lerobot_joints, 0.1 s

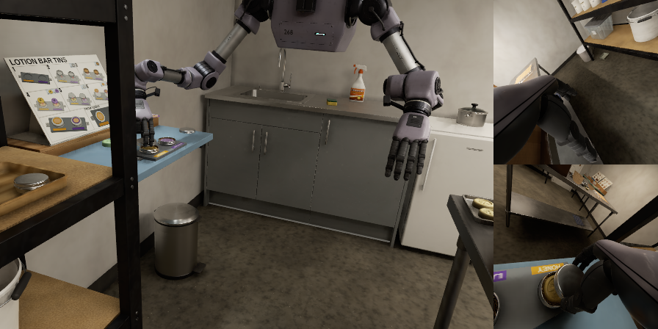R joints 15 30 85 60 -80 -57, 506 -381 61, 0 0 -100, 57 82 0, 64, tips 15 8 124, 24 87 126, 5 87 125, -12 43 56, -28 40 51. L joints -3 39 113 31 -69 15, 473 425 138, 0 0 -100, -100 0 0, 96, tips 15 12 123, 26 -105 124, 5 -106 125, -16 -106 122, -40 -102 103. Torso joints 694. Base. Camera 1428 492 424, -84 -43 -33, -48 88 7
{"right_j1.pos": 15.0, "right_j2.pos": 29.7, "right_j3.pos": 85.2, "right_j4.pos": 60.1, "right_j5.pos": -80.3, "right_j6.pos": -57.2, "right_grip.pos": 67, "right_thumb_x.pos": 15.3, "right_thumb_y.pos": 7.7, "right_thumb_z.pos": 124.4, "right_index_x.pos": 24.2, "right_index_y.pos": 87.3, "right_index_z.pos": 125.6, "right_middle_x.pos": 5.0, "right_middle_y.pos": 86.9, "right_middle_z.pos": 125.5, "right_ring_x.pos": -11.8, "right_ring_y.pos": 42.7, "right_ring_z.pos": 55.5, "right_little_x.pos": -27.8, "right_little_y.pos": 40.4, "right_little_z.pos": 51.1, "left_j1.pos": -3.1, "left_j2.pos": 38.7, "left_j3.pos": 113.2, "left_j4.pos": 30.8, "left_j5.pos": -69.1, "left_j6.pos": 15.3, "left_grip.pos": 100, "left_thumb_x.pos": 15.0, "left_thumb_y.pos": 12.0, "left_thumb_z.pos": 123.1, "left_index_x.pos": 25.9, "left_index_y.pos": -105.4, "left_index_z.pos": 124.4, "left_middle_x.pos": 5.0, "left_middle_y.pos": -106.2, "left_middle_z.pos": 125.3, "left_ring_x.pos": -16.1, "left_ring_y.pos": -106.4, "left_ring_z.pos": 121.7, "left_little_x.pos": -39.7, "left_little_y.pos": -102.0, "left_little_z.pos": 103.2, "t1.pos": 693.5, "forward.pos": 0.0, "left.pos": 0.0, "turn_left.pos": 0.0}

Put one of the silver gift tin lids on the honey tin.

{"right_j1.pos": 13.2, "right_j2.pos": 30.8, "right_j3.pos": 86.7, "right_j4.pos": 61.1, "right_j5.pos": -79.5, "right_j6.pos": -56.8, "right_grip.pos": 52, "right_thumb_x.pos": 16.7, "right_thumb_y.pos": 26.7, "right_thumb_z.pos": 123.4, "right_index_x.pos": 23.2, "right_index_y.pos": 77.3, "right_index_z.pos": 125.6, "right_middle_x.pos": 5.0, "right_middle_y.pos": 76.7, "right_middle_z.pos": 124.2, "right_ring_x.pos": -11.5, "right_ring_y.pos": 41.9, "right_ring_z.pos": 56.0, "right_little_x.pos": -27.4, "right_little_y.pos": 39.6, "right_little_z.pos": 51.6, "left_j1.pos": -3.3, "left_j2.pos": 38.7, "left_j3.pos": 113.3, "left_j4.pos": 30.8, "left_j5.pos": -69.1, "left_j6.pos": 15.4, "left_grip.pos": 100, "left_thumb_x.pos": 15.0, "left_thumb_y.pos": 12.0, "left_thumb_z.pos": 123.1, "left_index_x.pos": 25.9, "left_index_y.pos": -105.4, "left_index_z.pos": 124.4, "left_middle_x.pos": 5.0, "left_middle_y.pos": -106.2, "left_middle_z.pos": 125.3, "left_ring_x.pos": -16.1, "left_ring_y.pos": -106.4, "left_ring_z.pos": 121.7, "left_little_x.pos": -39.7, "left_little_y.pos": -102.0, "left_little_z.pos": 103.2, "t1.pos": 693.5, "forward.pos": 0.2, "left.pos": 0.0, "turn_left.pos": 0.0}
